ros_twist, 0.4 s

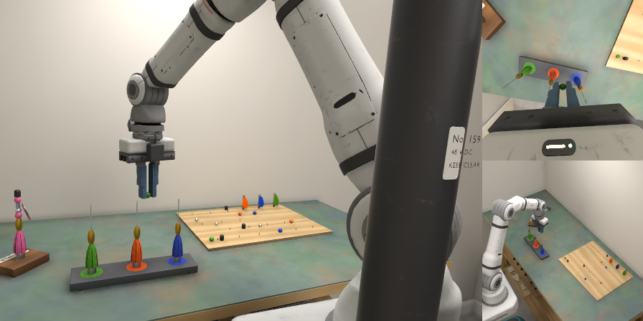R 516 266 179, 0 -1 -100, 37 -93 1, 13. Base. Camera -245 342 376, 92 -36 -15, -35 -93 6

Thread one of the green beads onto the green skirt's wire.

twist: {linear: {x: -0.071, y: 0.214, z: 0.063}, angular: {x: 0.01, y: 0.01, z: -0.06}}
gripper: {position: 0.000}
cmd_vel: {linear: {x: 0.000, y: 0.000}, angular: {z: 0.000}}
